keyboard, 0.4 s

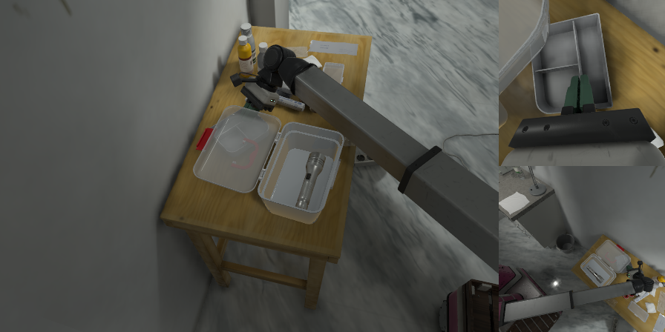R -87 813 710, -56 73 -40, -59 0 81, 1. Camera 845, -8 83 55, 100 10 0

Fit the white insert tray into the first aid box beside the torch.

> a1 r11 w4 e2 x1
